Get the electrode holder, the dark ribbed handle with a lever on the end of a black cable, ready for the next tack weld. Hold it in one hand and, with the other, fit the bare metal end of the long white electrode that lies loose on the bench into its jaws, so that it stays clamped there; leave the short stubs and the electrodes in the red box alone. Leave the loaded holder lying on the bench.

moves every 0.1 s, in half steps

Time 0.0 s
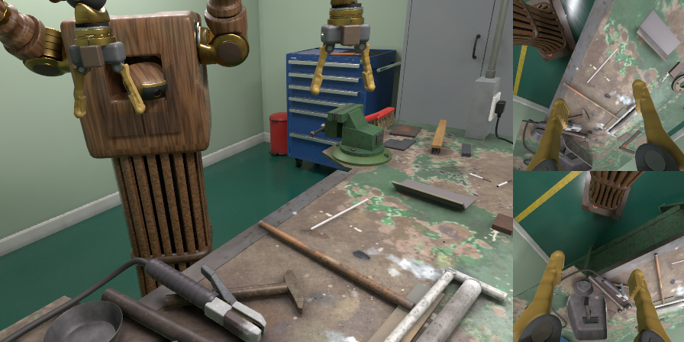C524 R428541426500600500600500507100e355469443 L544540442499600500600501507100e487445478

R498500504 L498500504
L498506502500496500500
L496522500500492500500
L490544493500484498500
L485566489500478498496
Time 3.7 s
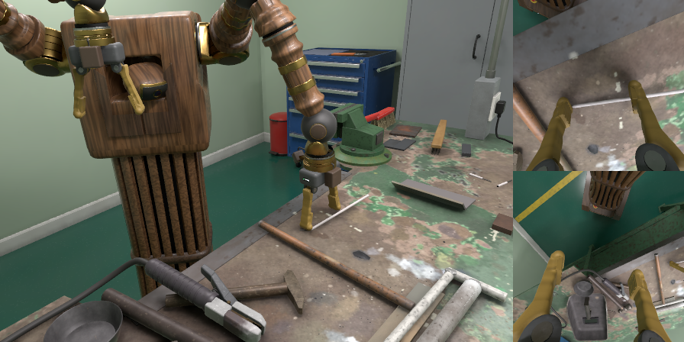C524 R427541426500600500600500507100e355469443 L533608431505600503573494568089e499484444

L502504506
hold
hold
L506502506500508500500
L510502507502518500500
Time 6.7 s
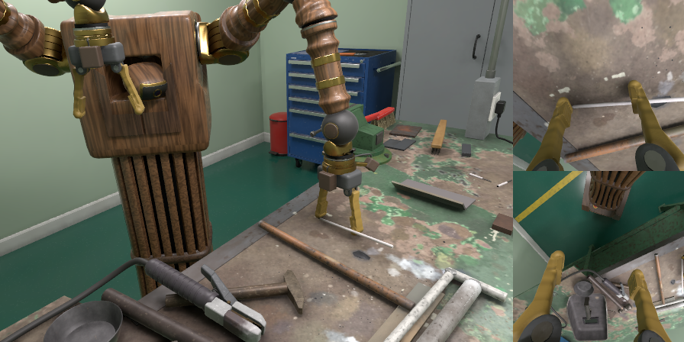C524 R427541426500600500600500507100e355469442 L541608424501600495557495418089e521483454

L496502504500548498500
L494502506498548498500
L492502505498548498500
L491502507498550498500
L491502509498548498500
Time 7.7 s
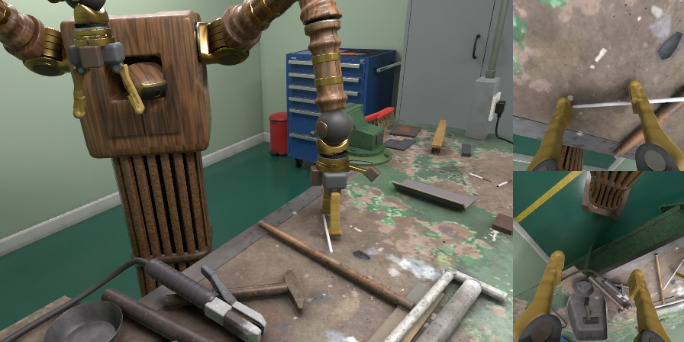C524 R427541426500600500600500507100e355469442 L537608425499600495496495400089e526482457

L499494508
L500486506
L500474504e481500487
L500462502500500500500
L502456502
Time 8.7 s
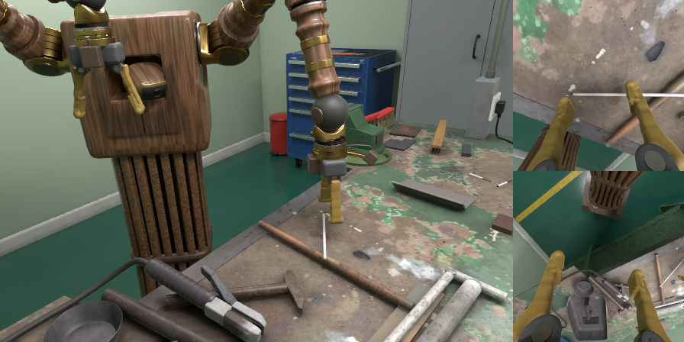C524 R427542425500600500600500507100e355469442 L537600423504600500508500400081e517475456

L495490490511462487500
L496492494509474491500
hold
hold
hold
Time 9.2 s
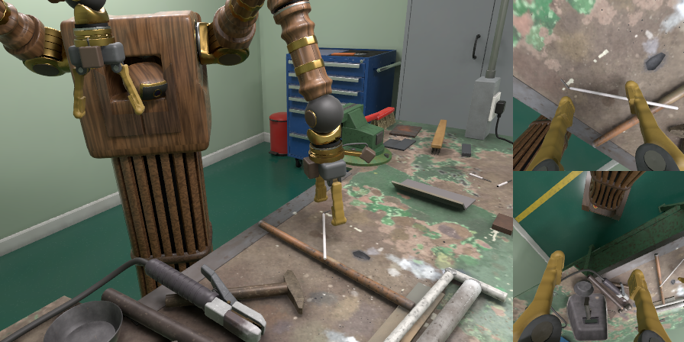C524 R428541426500600500600500507100e355469443 L536599422509599506523504403081e507476450

L502494498502486494497
L498492494507472490494
L497490488511462487500
L495490488513460487496
L495492488513460487500
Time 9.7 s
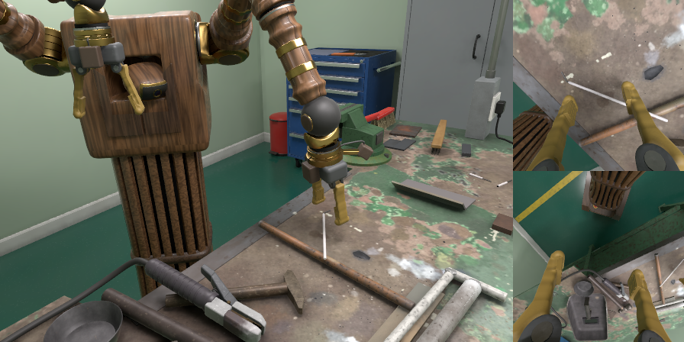C524 R427542425500600500600500507100e355469443 L536598420514598515543507410071e499479446

L495494490513458487495
L493496489513458485500
L493496489513458485492e452574464
L493498487511460485500e460578467
L493500487511460487492e472580470
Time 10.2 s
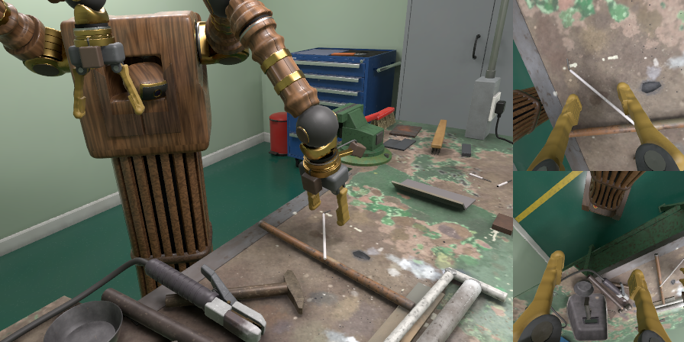C524 R427542426500600500600500507100e355469443 L534597416517594529569509428055e488487441

L493502489511460487500
L493504489513460487492
L493506491513460487500
L493506489513460487492
L493506491513460487500
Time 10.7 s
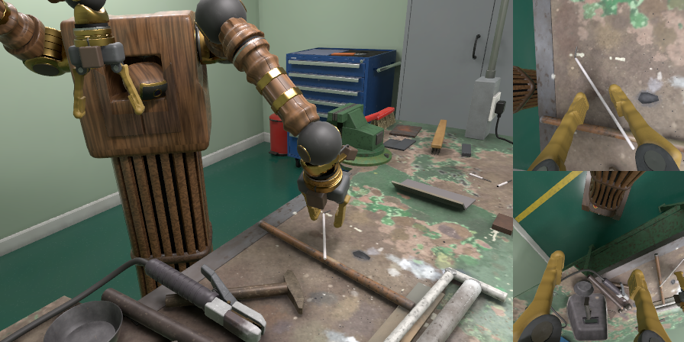C524 R427542426500600500600500507100e355469442 L533598413515589542588508453035e485498437

L493508491513460487492
L493508491513460485500
L493508491511460487495
L490506493509466489500
L492504497507472490500
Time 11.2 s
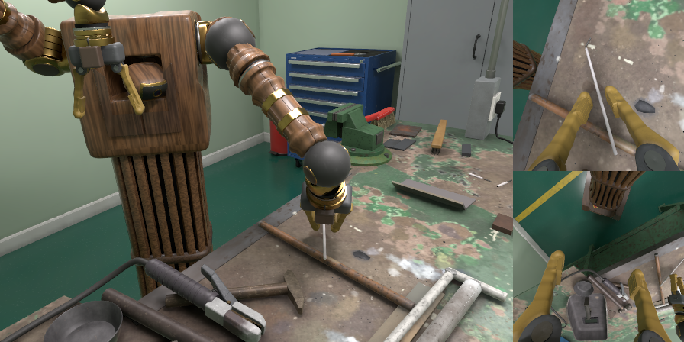C524 R427542425500600500600500507100e355469442 L532600410510584554598502480022e488510436

L494502504504482494500
hold
hold
hold
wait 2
L498498506
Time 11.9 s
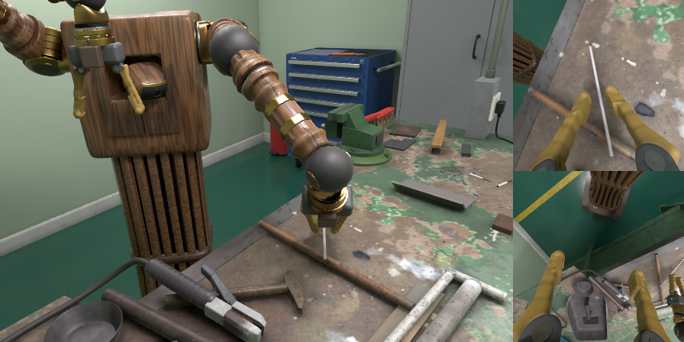C524 R427542426500600500600500507100e355469442 L531601410508583556599500485022e490513435

hold
hold
L498498506
hold
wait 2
L497510510
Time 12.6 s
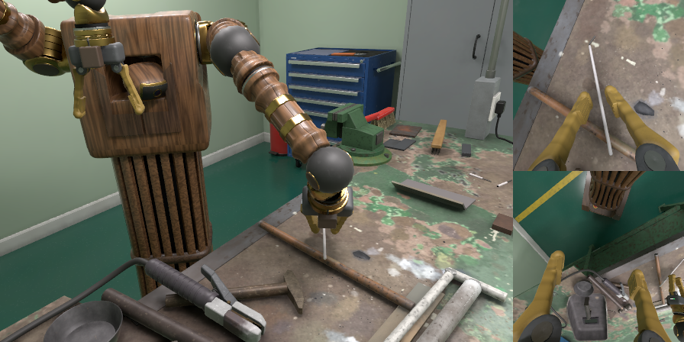C524 R427542426500600500600500507100e355469442 L531601409508583556599500485022e490514435

L497520514498502500500
L497526514
L497524512
L497520510
L497516508
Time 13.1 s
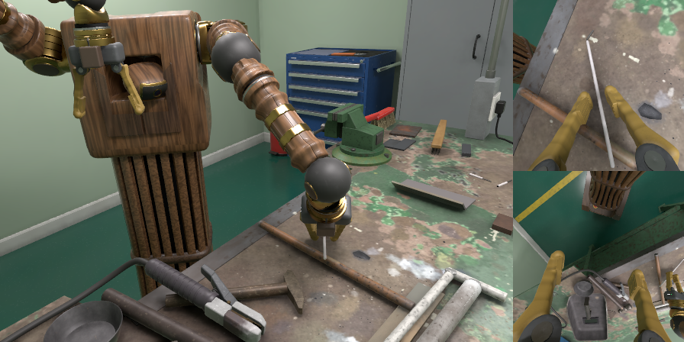C524 R427542426500600500600500507100e355469442 L531606410509583555599500484022e490517435

L497510508
hold
hold
hold
L497498508500500502478
hold
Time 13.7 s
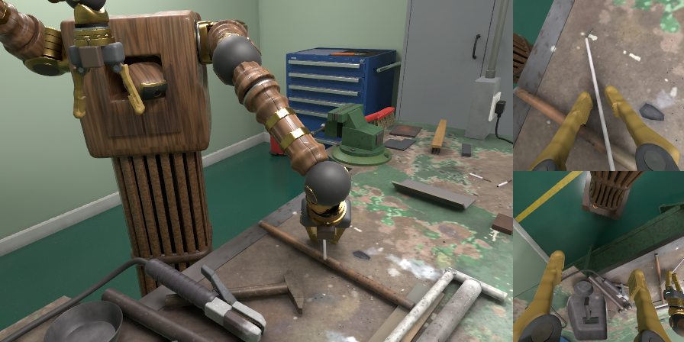C524 R427541426500600500600500507100e355469442 L531607410509583555599500484021e491518436

hold
L497496508
hold
hold
hold
hold
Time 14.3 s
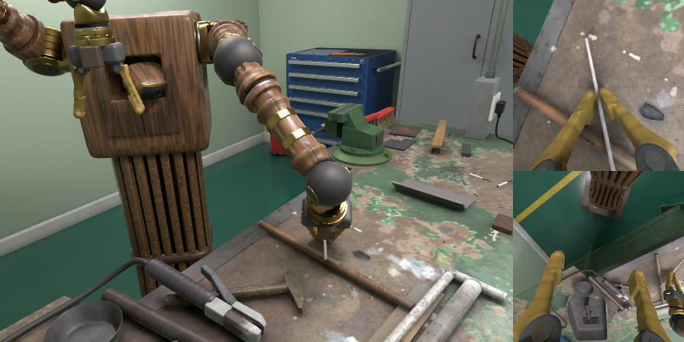C524 R427542426500600500600500507100e355469442 L531607410508583555599500484004e491518436

R504502500500504498500 L497486510500494498500
R506506494502510496500 L495474510500488496500
R513512487502518494500 L495456510503478492500
R517516481505526490500 L495446512505468490500
R522522474507534488500 L495438518507462488500
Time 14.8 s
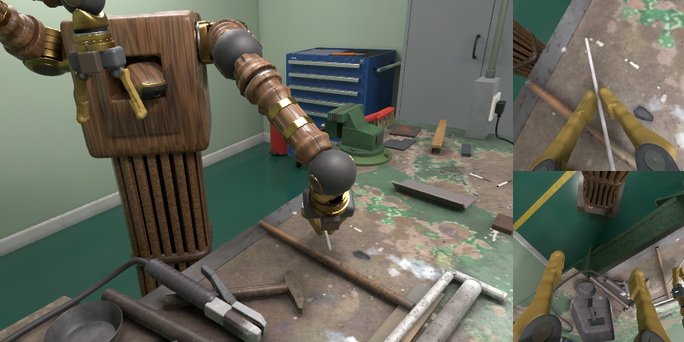C524 R430544423504600502600497496100e356470441 L531600409505582557600496497004e491515436

R526526470509540485500 L496438524507456488500
R529530466509542485500 L496452528507456488500
R531530466507544482500 L496468528507454486500
R531530466507544484500 L496482526509454487500
R531530464507544482497 L496486522507454486500
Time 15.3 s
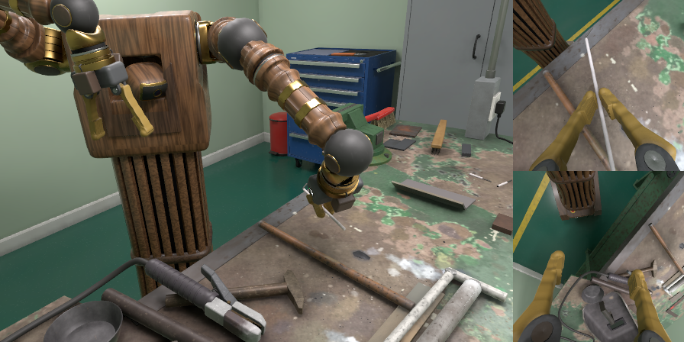C524 R436550415516599506593487465100e357476438 L531592412494579561595485529004e494511436

R529530464509544485500 L494488522507456486500e536548503
R529530464509544483500 L494490522505456486500e532544502
R529528466509544483500 L494490522505456488500
R529528464507544482500 L496492522505456488500
R531528464507544484500 L496492522505456488500
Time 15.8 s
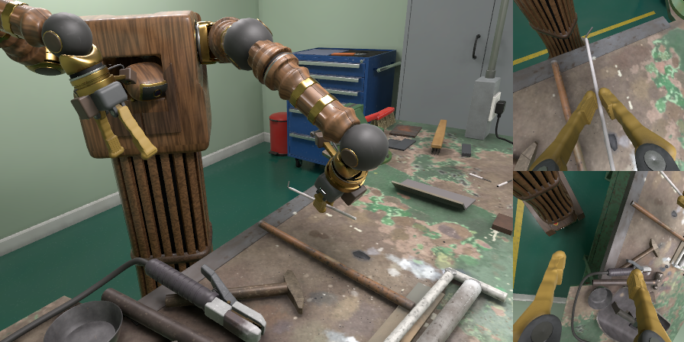C524 R442556407528596506577481439097e358482434 L531591415483578560581476554004e497511437

R531528464507544484500 L496492522505456486500
R529530464509544485500 L497492518505456486500
R529530464509544485497e525546482 L499492518505456486500
R529530464509544483500 L499494514505456486500
R529528464507544482500 L501494514505456486500
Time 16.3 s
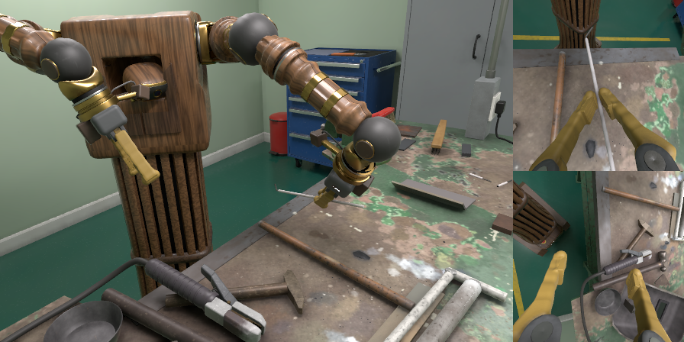C524 R449564398541591501547480414094e361487432 L531589417471578556554465577004e499509437

R529528464507544482500 L501494510505456486500
R529528464507542484500 L501492508505456486500
R529528464507544484500 L502492506505456486500
R529528464507544484500 L504492506505456486500
R529528466507544484500 L506492504505456486500
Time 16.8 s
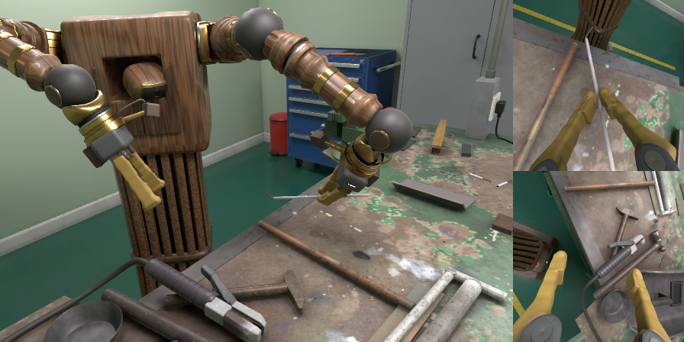C524 R455570389550586492515482403094e365491431 L532588418462579548522458588004e502507438

R526526468507544484500 L506494502505456486500
R526524470507544484500 L506494498505456486500e522530504
R524524472509544485500 L506494496505456486500
R524524474507544482500 L508492497505456486500
R524526476507544482500e545542493 L508494495505456486500
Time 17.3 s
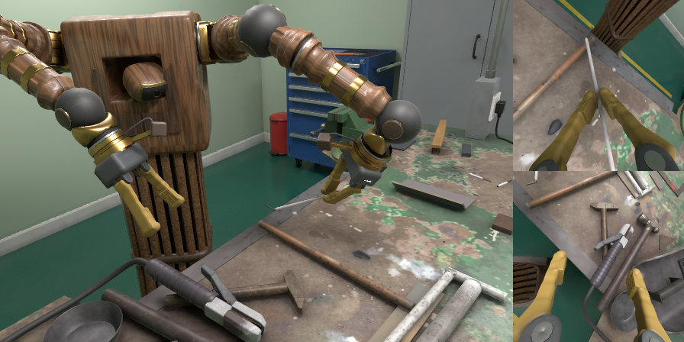C524 R461576382556581481482489402094e372494430 L534587416456581538489453588004e504505439

R530534472507542484500e554550496 L511494493505456486500
R534544468507542484500 L513494491505456486500
R536554471507538486500 L513492489505456486500
R532556478507536486500 L511492489505456486500
R525546490505528488500 L511492489505456486500
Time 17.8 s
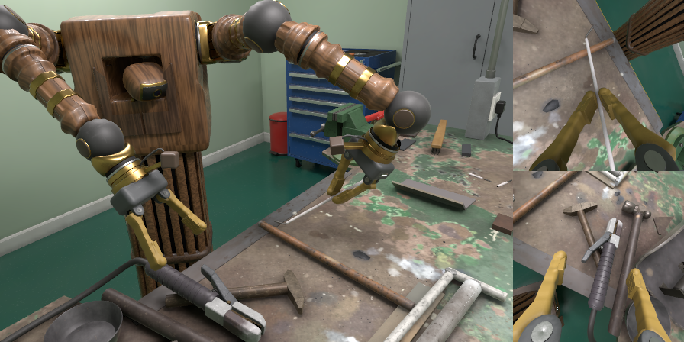C524 R467587374556577470454499411094e384499431 L537586413454585527457452577004e506504440

R518530499503520492500 L513494491505456486500
R512514505 L513494489505458486500
R507504509 L513494489505458486500
L511494491503462488500
L508494495503468490500e504526498
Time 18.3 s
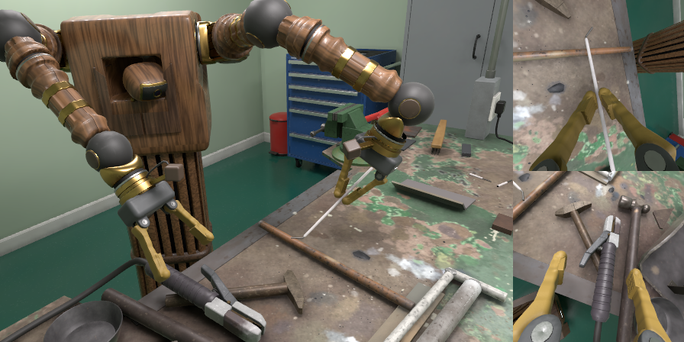C524 R469591373556576467448501415094e389502432 L540585410456588516432455558004e506502440

L506496496503478492500
L504498500502486494500
L500498500500492498500
hold
hold
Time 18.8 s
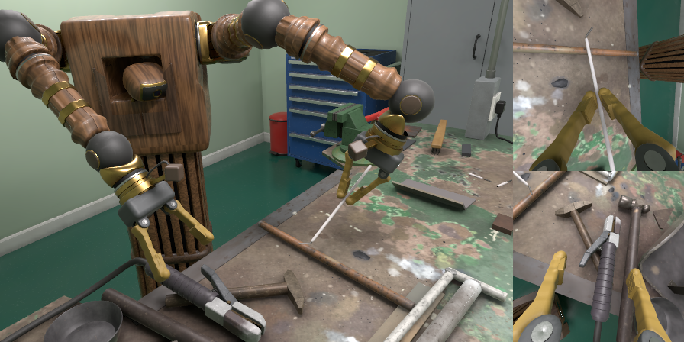C524 R469591373556576467448501415094e389502432 L541585409457589513426457551004e505502440

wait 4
R501494512
hold
L498498506
hold
hold
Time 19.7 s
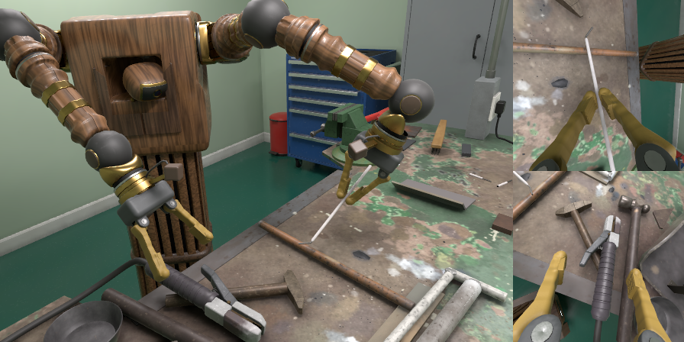C524 R469590374556576467448501415094e389502433 L541585409457589513426457551004e505502440

hold
R508510507500502500495
R512524501500502500493
R516536499
R516536499
R514532499
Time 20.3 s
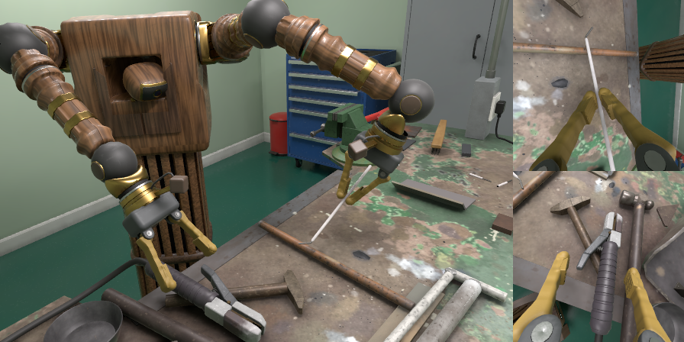C524 R471596372556576466447501415087e391509432 L541585409457589513426457551004e505501440

R514526501
R514524503
R512520505
R509510509
hold
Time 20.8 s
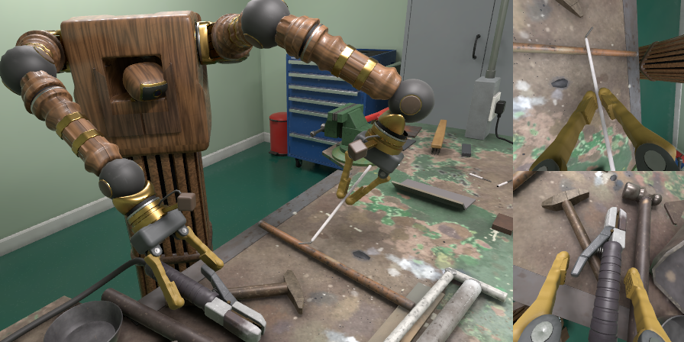C524 R473602370556576467447501415087e392518432 L541585409457589513426457551004e505501440

R503494512
hold
R501492512498500500460
R501492512498500500460
R501492514498500500460
hold
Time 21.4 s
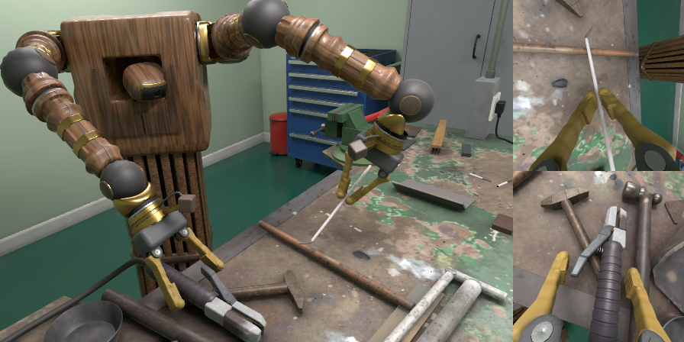C524 R473603370555576466447501415087e393518432 L541585409457589513426457551004e505501440

hold
R503492512498498500460
R501492512498498500460
R503492512500500500490
R501492514500500500490
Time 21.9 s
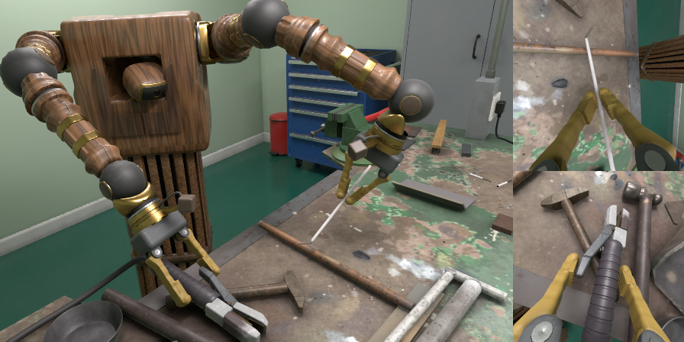C524 R473603370556576466447501415064e393518432 L541585409457589513426457551004e505501440

R503492514498500500490
R501492512498500500490
R501492512498500500490
R501492512500500500490
R503492514500500500490
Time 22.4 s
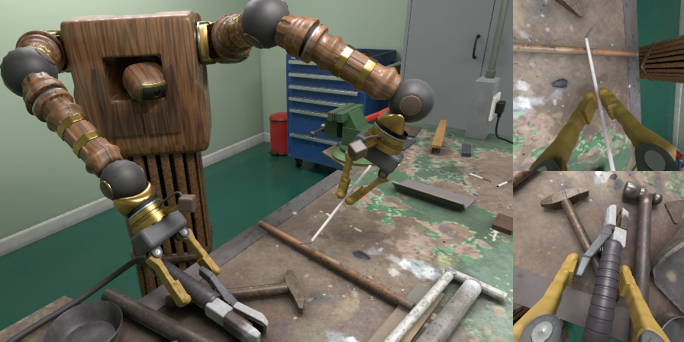C524 R473603370555576466447501415060e393518432 L541585409457589513426457551004e505501440

R503492514498500500490
R503492514498500500490
R501492514498498500490
R503492514498498498490
hold
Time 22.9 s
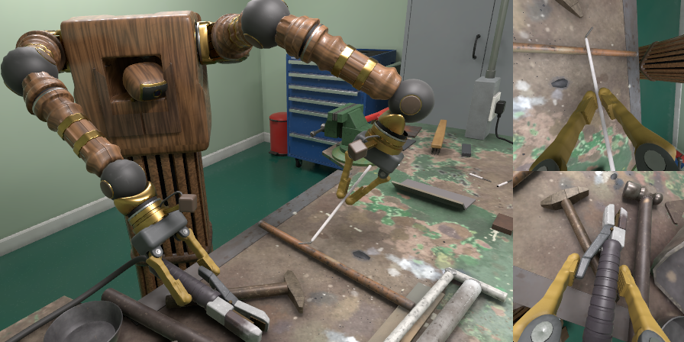C524 R473602370555576466447501415058e393518432 L541585409457589513426457551004e505501440

hold
R503488514496498496500
R503480518493496491500
R505470520489492485500
R504462524485488481500
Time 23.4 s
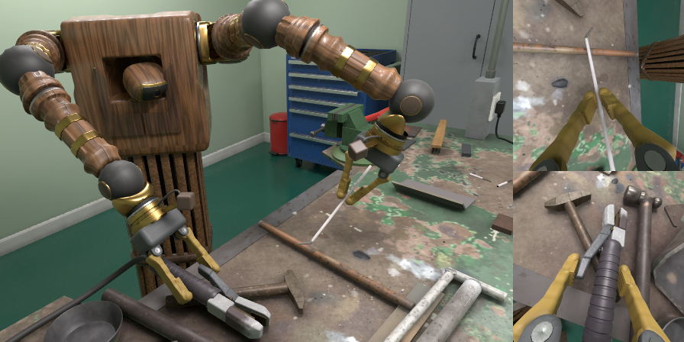C524 R473602371558574466448501414057e391517432 L541585409457589513426456551004e505502440

R506462532485482479500
R505464540487474481500
R505472546491466487500e423590484
R502480548495460492500e428612493
R500488550496456494500e444618504
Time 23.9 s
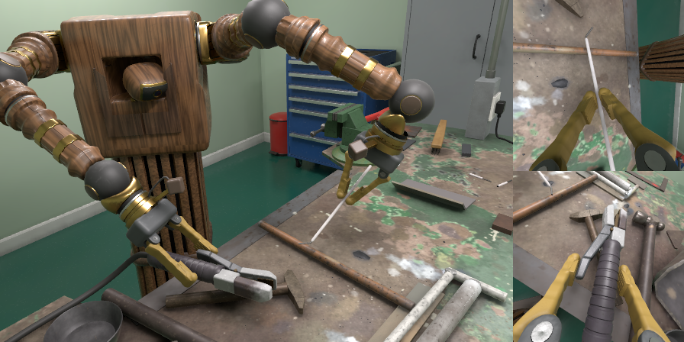C524 R474597377572565474466500406057e378521428 L541585409457589513426456551004e505502440

R498492550496454494500
R497494546496456494500
R497498544498460494500
R497504542498466496500
R497512542498470498500 L498498504
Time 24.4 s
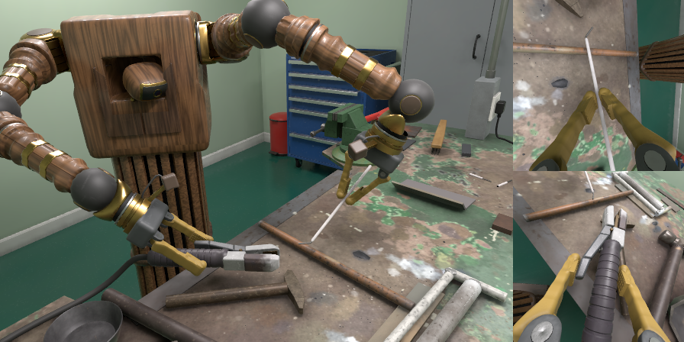C524 R474597385578562498497500400057e371537430 L541585409457589513426457551004e505501440

R499520540498474498500 L490506501
R500526534500478500500 L482514497
R498528524500486504500 L474524494
R495524514497494508500 L471526492502500500500
R495518510497498510500 L472526494
